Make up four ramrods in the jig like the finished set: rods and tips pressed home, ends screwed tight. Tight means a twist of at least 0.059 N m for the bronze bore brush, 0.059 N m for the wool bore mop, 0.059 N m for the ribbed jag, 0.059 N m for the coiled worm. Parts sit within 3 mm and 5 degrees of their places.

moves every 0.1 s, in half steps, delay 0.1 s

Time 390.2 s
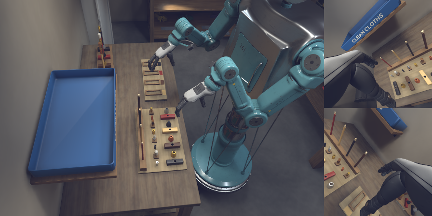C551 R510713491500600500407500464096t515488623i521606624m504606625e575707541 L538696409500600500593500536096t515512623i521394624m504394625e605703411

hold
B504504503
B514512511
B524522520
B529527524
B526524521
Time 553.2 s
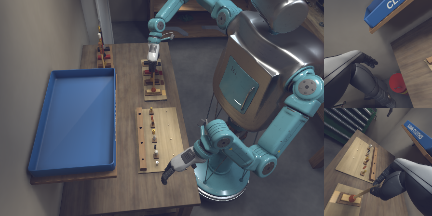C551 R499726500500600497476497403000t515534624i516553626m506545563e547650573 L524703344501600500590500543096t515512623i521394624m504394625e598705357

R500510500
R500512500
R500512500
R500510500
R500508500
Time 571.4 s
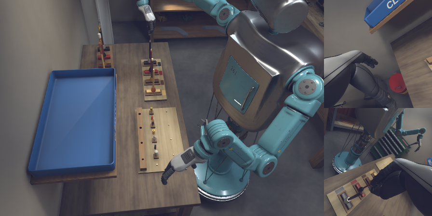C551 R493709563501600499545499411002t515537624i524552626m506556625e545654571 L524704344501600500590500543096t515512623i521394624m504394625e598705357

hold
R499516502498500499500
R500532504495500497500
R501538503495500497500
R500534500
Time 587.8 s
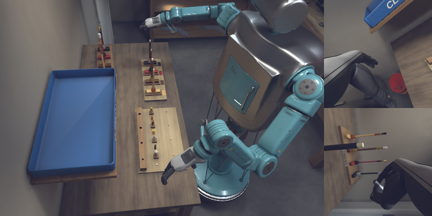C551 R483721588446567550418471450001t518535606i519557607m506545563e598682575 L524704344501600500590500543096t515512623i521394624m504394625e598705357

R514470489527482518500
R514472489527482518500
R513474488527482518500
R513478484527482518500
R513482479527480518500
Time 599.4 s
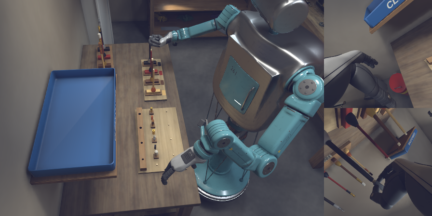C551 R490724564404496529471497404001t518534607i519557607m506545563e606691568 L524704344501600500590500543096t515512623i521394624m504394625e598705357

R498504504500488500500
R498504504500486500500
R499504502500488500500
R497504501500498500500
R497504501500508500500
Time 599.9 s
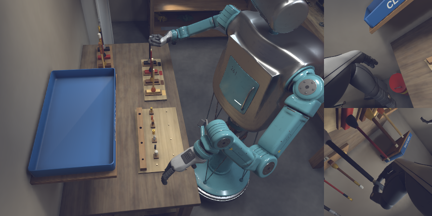C551 R490724564402496520480497402001t518534606i519557607m506545563e603688571 L524704344501600500590500543096t515512623i521394624m504394625e598705357

R498502499500514500500
R498502499500514500500
hold
R499504502500504500500
hold
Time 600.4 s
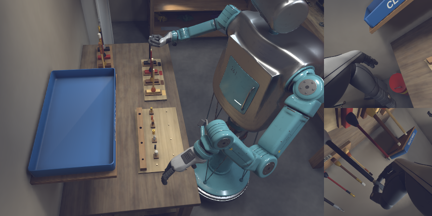C551 R490724564404496528472497404001t518534607i519557607m506545563e606691568 L524704344501600500590500543096t515512623i521394624m504394625e598705357

hold
R497502501499500497500
R497502501498498495500
R499500502497492492500
R499500502496486491500
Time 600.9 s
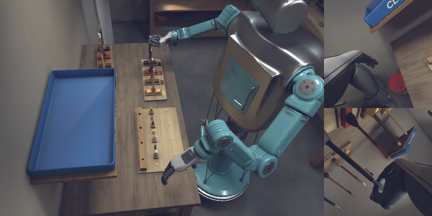C551 R490724564404498528472497404001t518534607i519557607m506545563e606690569 L524704344501600500590500543096t515512623i521394624m504394625e598705357

R499502502496476491500
R499502502497470492500
R499502502500468496500e455472522
R499502502500472500500e464494509
R500504500500494500500e498516495
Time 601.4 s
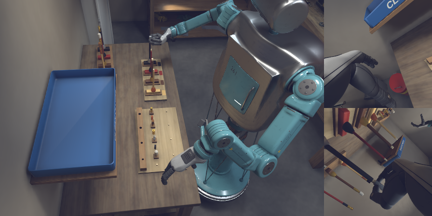C551 R490724564400505507493496400001t518534606i519557607m506545563e597680576 L524704344501600500590500543096t515512623i521394624m504394625e598705357

R500504500500518500500e531528482
R501502498500530500500
R498504499500534500500
R498504499500534500500
R500504500500530500500
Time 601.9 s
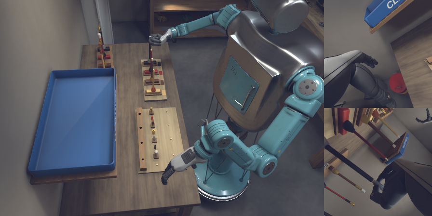C551 R490724564402505520480496402001t518534607i519557607m506545563e603686571 L524703344501600500590500543096t515512623i521394624m504394625e598705357

R500502500500514500500
R500502500500498500500
R499502502500494500500
hold
hold
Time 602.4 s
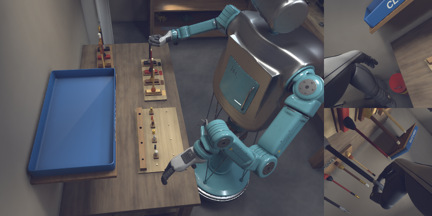C551 R490724564405505529470496405001t518534607i519557607m506545563e607690568 L524703344501600500590500543096t515512623i521394624m504394625e598705357

hold
hold
R500500500
Rt501508496i501494498
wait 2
Rt501504498i501497498
Rt500499500i500500499
Ri500501499
Rt500498500i500501500
Rt500497500i500502500
Rt500497501i499502500
Rt500492501i499509500m500499504
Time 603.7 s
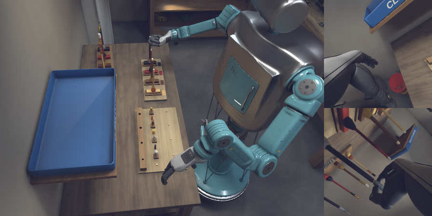C551 R490724564405505529471496405006t518531607i518559607m506545563e607690568 L524704344501600500590500543096t515512623i521394624m504394625e598705357

Rt499490501i499512500m500499506
Rt499493500i499510500m500500507
Rt499497499m500500506
Rm500500505
Rm500500504
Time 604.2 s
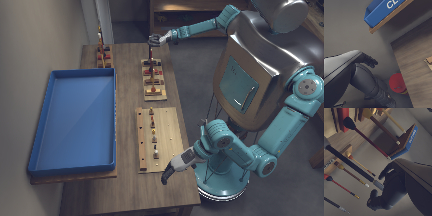C551 R490724564405505529471496405021t517522607i517571608m506544571e607690568 L524704344501600500590500543096t515512623i521394624m504394625e598705357

hold
Rm500500501
hold
hold
R510488498
R519474494
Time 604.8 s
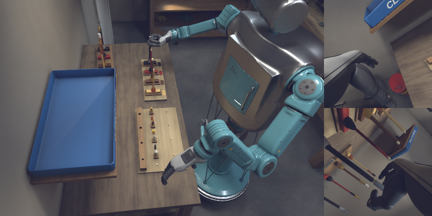C551 R490724564405505529471496405021t517522607i517572608m506544574e607690568 L524704344501600500590500543096t515512623i521394624m504394625e598705357

R523460494
R521450495
R516454495
R511464496
R504480497
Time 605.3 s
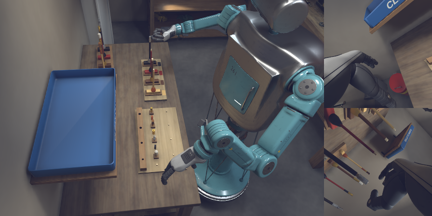C551 R495713563405505529470496405021t517522607i517572608m506544574e614683569 L524704344501600500590500543096t515512623i521394624m504394625e598705357

hold
hold
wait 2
R498500504
R491500513499506497500
R481500524498512495500
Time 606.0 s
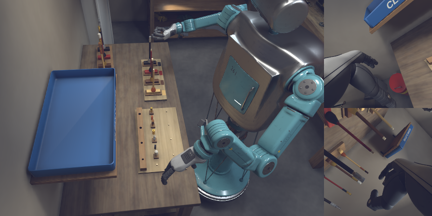C551 R495712563405505529470496405021t517522607i517572608m506544574e615682569 L524704344501600500590500543096t515512623i521394624m504394625e598705357

R473500536496518491500e484496510
R468502546495522488500e476496512
R464506554492528485500e471498512
R462506562490532479500
R463510564488534474500
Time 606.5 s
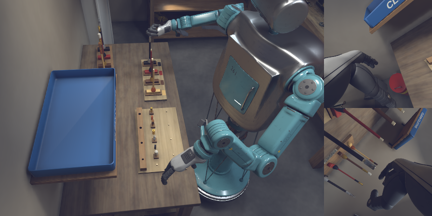C551 R488712574412515545454495412021t517522607i517572608m506544574e609682572 L524703344501600500590500543096t515512623i521394624m504394625e598705357

R466514563486534470500
R473516558481534466500e456502512
R480516548479532462500e455504509
R488518537476526459500e451500509
R495514522473522455500e451496509
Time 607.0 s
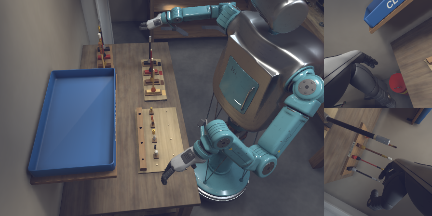C551 R481717591438546564429501430021t517522607i517572608m506544574e598682575 L524704344501600500590499543096t515512623i521394624m504394625e598705357

R504508506470516453500e449496508
R510500489467508454500e450494506
R515490474464500455500e450488506
R522478464463494457500e453486505
R526466457463488461500e456488503
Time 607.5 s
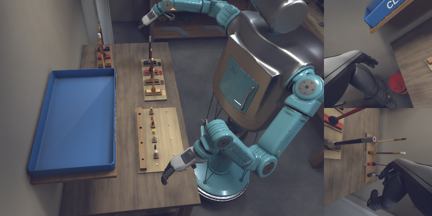C551 R484719589474584547425513435021t517522607i517572608m506544574e582679577 L524703344501600500590500543096t515512623i521394624m504394625e598705357

R528456454464482464500e459486502
R532450454466478470500e462488501
R533446456470474476500e466488501
R532444462471474481500e470486501
R529448470475476483500e476486499
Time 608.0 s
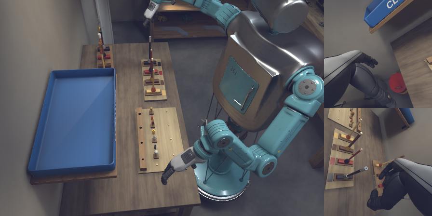C551 R492708577492598519441510420021t517522607i517572608m506544574e574677578 L524704344501600500590499543096t515512623i521394624m504394625e598705357

R526456475481478488500
R522464482486480493500
R517474488489486495500
R510486494493492496500
hold
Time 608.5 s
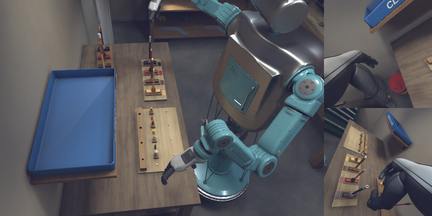C551 R499697570499600501458501409021t517522607i517572608m506544574e569674578 L524704344501600500590500543096t515512623i521394624m504394625e598705357

hold
hold
Rt500500501i500501502m500500501
Rt501495509i500508511m499500512
Rt502483516i501521517m499511533
Rt499472515i504528513m499541546
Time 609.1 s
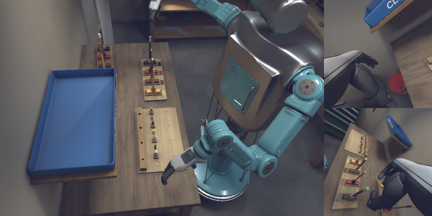C551 R499696570500600500459500409026t517519612i517577616m506543582e569674578 L524704344501600500590500543096t515512623i521394624m504394625e598705357

Rt500473508i506523505m501555538
Rt498482501i504509501m501545517
Rt498492498i504504499m501528502
Rt498497499m501513499
hold
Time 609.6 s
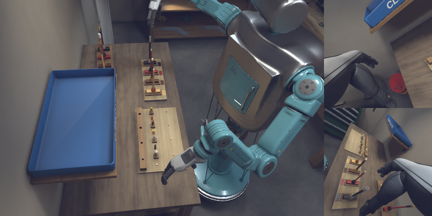C551 R499696570500600500459500409096t516489623i523603625m506602625e569674578 L524704344501600500590500543096t515512623i521394624m504394625e598705357

Rt499507501i500499500m500496500
R493510501t500514502i500494500m500489500
R486522502t500515501i500492499m500488500
R482528500t500512500i500493499m500488500
R482528500t500510500i500492499m500488500
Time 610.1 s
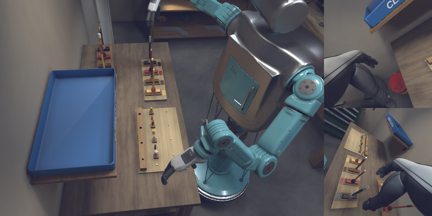C551 R497699570500600500459500409077t515502625i523593626m507594625e568674577 L524704344501600500590500543096t515512623i521394624m504394625e598705357

R484528501t500512500i500489500m500488500
R486528502t500513500i500488500m500488500
R488528501t500511500i500488500m500488500
R490530502t500504500m500497500
R495530502t501509499i500495500m500495499
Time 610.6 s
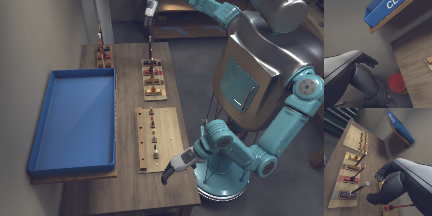C551 R493707570500600500459500409043t515519625i523577625m506576625e566674577 L524704344501600500590500543096t515512623i521394624m504394625e598705357

R497526501t500499500m500498500
R498524499t500503499i500497499
R498522499t501519495i499488498m500490498
R500512500t500501500i500498500m500498500
Rt500507499i500497500m500496499
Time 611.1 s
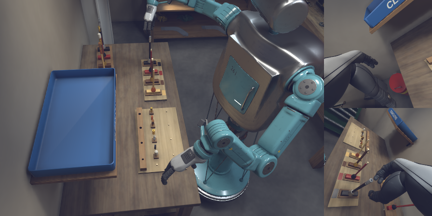C551 R493714570500600500459500409023t516531622i523568624m506569624e566675576 L524704344501600500590500543096t515512623i521394624m504394625e598705357

Rt499490502i501504501m500504501
R500500500501500498500
hold
hold
R501502498i500501500
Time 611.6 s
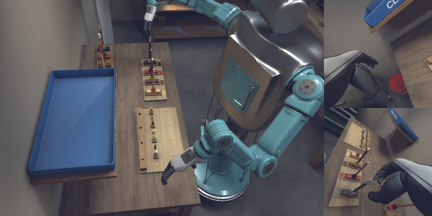C551 R493714570501600500459500409034t515523624i524571625m506572625e566675576 L524704344501600500590500543096t515512623i521394624m504394625e598705357

R501506498
R500508500
R498510499
R500510500
R500510500
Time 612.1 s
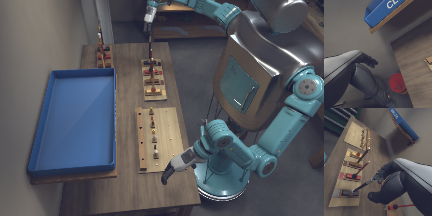C551 R493716570501600500459500409035t515522624i524572625m506572625e566676576 L524704344501600500590500543096t515512623i521394624m504394625e598705357

R501512503
R501516503
R503518504
R504520504
R504524506
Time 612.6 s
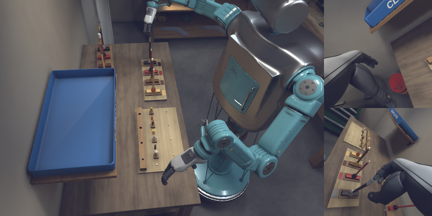C551 R492717570499600499460499409035t515522624i523572625m506572625e566676576 L524704343500600500590500543096t515512623i521394624m504394625e598705357

R505528507
R505532507i501500501
R504534509
Ri501501502
hold
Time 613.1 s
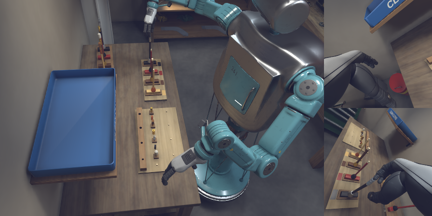C551 R492717569498600497460497409035t515522624i524571624m506572625e566677576 L525704343500600500590500543096t515512623i521394624m504394625e598705357

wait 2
R506534510
R507534513
R506534514
hold
R502534510
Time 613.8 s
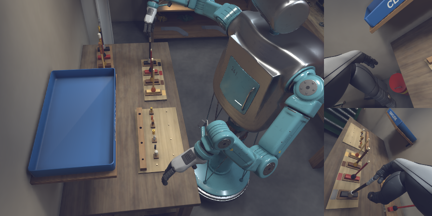C551 R492717570498600497460496409036t515522624i524573625m506572625e566677576 L525704343500600500590500543096t515512623i521394624m504394625e598705357

R501534507i500499501
R504534504
R509534504
R510534507
R511534510
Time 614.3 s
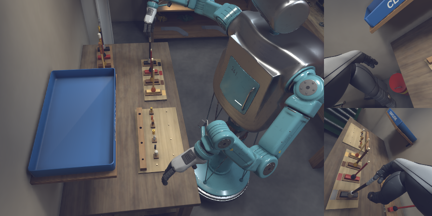C551 R493717569498600497460496409035t515522624i524572626m506572625e566677576 L525704343500600500590500543096t515512623i521394624m504394625e598705357

Ri500499501
R504534509e508498502
R503534508
hold
hold
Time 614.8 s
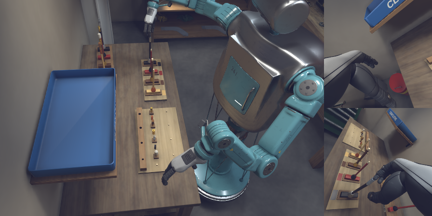C551 R493717569498600497460496409035t515522624i523572626m506572625e567676576 L525704343500600500590500543096t515512623i521394624m504394625e598705357

R503526508
R502514505
R501504503i501499500
R501494503
R502486501
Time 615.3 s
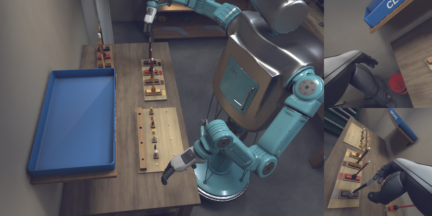C551 R493716570500600499459499409035t515522624i524572626m506572625e566676576 L524704344501600500590499543096t515512623i521394624m504394625e598705357

R500480500
R500486500502500501500i499501499
hold
hold
hold
R500506500
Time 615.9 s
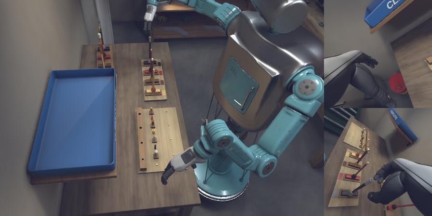C551 R493713570500600500459500409035t515522624i523572625m506572625e566675577 L524703344501600500590500543096t515512623i521394624m504394625e598705357

R502512501
R502514501
R500512500
R500510500
R500510500
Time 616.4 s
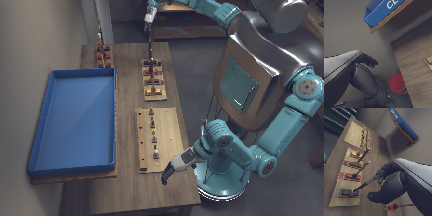C551 R493716570500600500459500409035t515522624i523572625m506572625e567676576 L524703344501600500590500543096t515512623i521394624m504394625e598705357

R502512501
R501514503
R503518504i501501501
R502522505
R502526505
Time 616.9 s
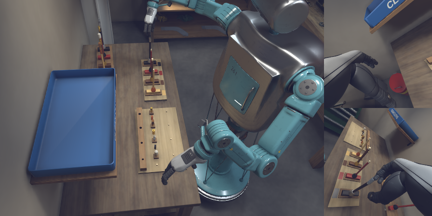C551 R493717570499600499459499409034t515522624i523571624m506572625e567677576 L524703344500600500590500543096t515512623i521394624m504394625e598705357

R504530506
R505532507i501503502
R504534509i501504502
R504530506i501505502
R505532507i501507502
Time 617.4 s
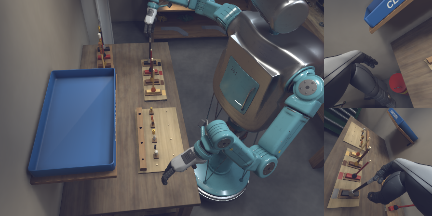C551 R493718570499600498459498409033t515522624i524568624m506572625e567677576 L524704344500600500590500543096t515512623i521394624m504394625e598705357

hold
Ri501508502
Ri501508502
R504532506i501508502
Ri500508503
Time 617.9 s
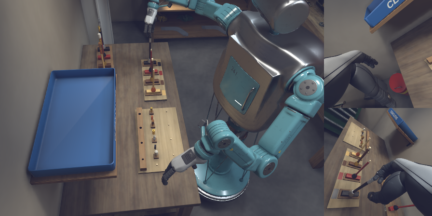C551 R493718570498600498460497409034t515522624i524570625m506572625e567677576 L525704343500600500590500543096t515512623i521394624m504394625e598705357

hold
hold
hold
Ri501507501
hold
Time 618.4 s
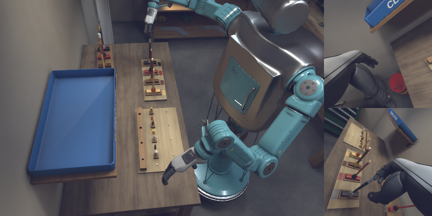C551 R493718570498600497460496409035t515522624i524572626m506572625e567677576 L525704343500600500590500543096t515512623i521394624m504394625e598705357

Ri501506501
Ri500504501e503516495
Re500524491
R502528505i500502500
R500516504
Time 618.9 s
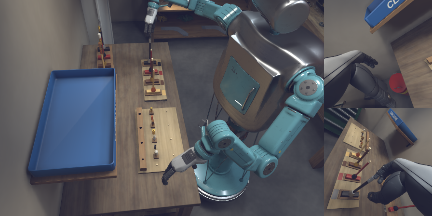C551 R493718570498600497460496408037t515522624i524575626m506572625e566679575 L525703343500600500590500543096t515512623i521394624m504394625e598705357

R499504502i500501500
R498492499i499501501
R499478493i499500500
R500458482i500498500
R503460459503502499500i500497499
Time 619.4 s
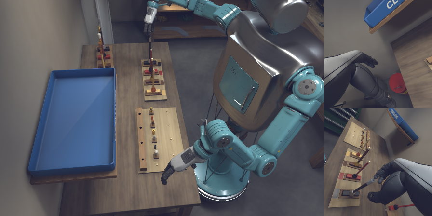C551 R493716570500600499459500409037t515522624i524576626m506572625e566679575 L524703344501600500590499543096t515512623i521394624m504394625e598705357

R506482425500504500500i500497499
R508502399500504500500
R509508388500504500500e511534487
R508508386498504499500
R507508387497504501500
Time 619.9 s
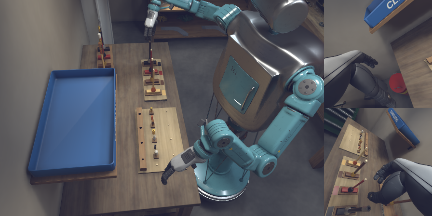C551 R495711549500600501457501410035t515522624i524572625m506572625e569683574 L524703344501600500590500543096t515512623i521394624m504394625e598705357

R509508388497504501500
R509508388498504499500
R507508387498506499500
R507508387
R507508387497504501500
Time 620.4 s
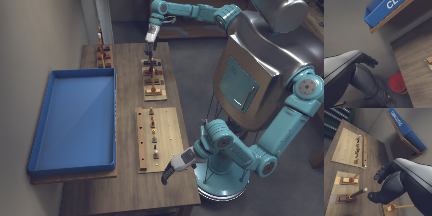C551 R497713519501600501453501412035t515522624i524572625m506572625e566685572 L524703344501600500590500543096t515512623i521394624m504394625e598705357

R507506387499504502500
R506508394499504502500e431438494
R506508411498504499500e436442490
R505510428498504499500e450496475
R503514428497504501500e460564451
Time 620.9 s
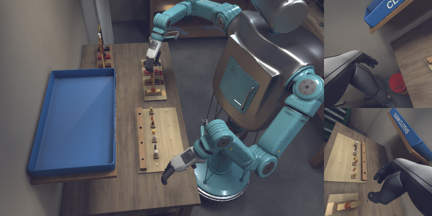C551 R499715491501600501450501414035t515522624i524572625m506572625e550673571 L524703344501600500590500543096t515512623i521394624m504394625e598705357

R503524410497504501500e460598428
R505534397500504500500
R506542395500504500500
R506546398499504502500
R507550401499504502500
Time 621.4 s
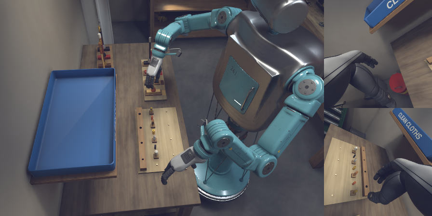C551 R500723467501600500447501415035t515522624i524572625m506572625e539694551 L524704344501600500590500543096t515512623i521394624m504394625e598705357

R506552403500504500500
R506554403500506500500
R506552403
R506552403499504502500
R506554403499504502500
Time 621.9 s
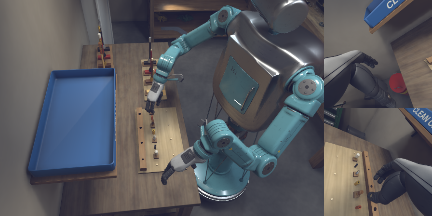C551 R502736440501600501443501418035t515522624i524572625m506572625e536708526 L524703344501600500590500543096t515512623i521394624m504394625e598705357

R506554403499506502500
R506556404
R505560411497504501500
R505562428e512504437
R503558459e507500463
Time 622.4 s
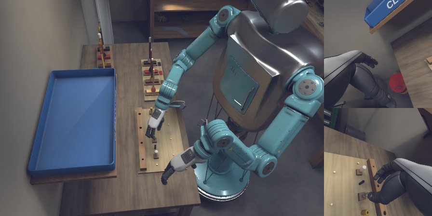C551 R503751414500600501440501420035t515522624i524572625m506572625e539714502 L524703344501600500590500543096t515512623i521394624m504394625e598705357

R499546484500502500500e507502486
R499526497
hold
hold
hold
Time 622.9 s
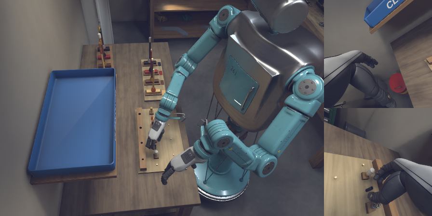C551 R504761408500600501439501421035t515522624i524572625m506572625e541714497 L524704344501600500590500543096t515512623i521394624m504394625e598705357

hold
R500514500t500504500i500497500m500496500
R500526500i500496500
R500528500t500504500m500495500
R498520499t500504500i500496500m500495500
R500512500i500496500m500495500
